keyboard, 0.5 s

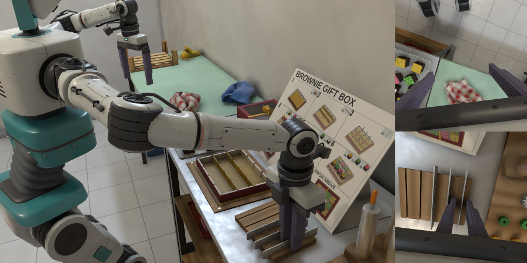R 164 589 577, 0 100 0, 44 0 -90, 23. L -260 424 1273, 0 100 0, -72 0 69, 128. Base. Camera 620, -4 47 88, 100 8 0

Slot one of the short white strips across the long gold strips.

R> x23
